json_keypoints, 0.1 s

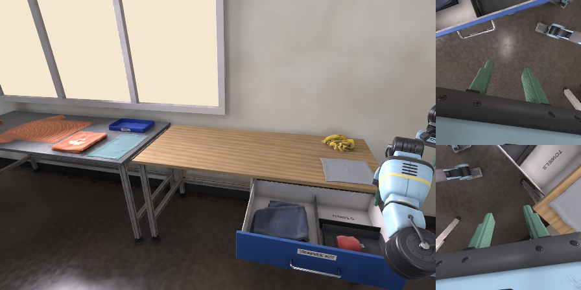R 423 -220 475, 0 0 -100, 100 -1 0, 51. L 421 218 473, 0 1 -100, -99 -11 0, 49. Base. Camera 271 1056 1031, 70 -57 -44, -64 -77 -3
{"right": {"points": [423.3, -220.5, 594.9, 387.8, -220.2, 474.9, 458.7, -220.8, 474.9]}, "left": {"points": [421.4, 217.7, 593.1, 386.5, 214.4, 473.1, 455.4, 222.3, 473.0]}, "base": [0.0, 0.0, 0.000]}

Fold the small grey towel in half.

{"right": {"points": [423.3, -220.2, 594.9, 387.9, -219.8, 475.0, 458.7, -220.4, 474.9]}, "left": {"points": [421.4, 217.7, 593.2, 386.5, 214.5, 473.3, 455.4, 222.4, 473.1]}, "base": [9.0, -33.5, 0.029]}
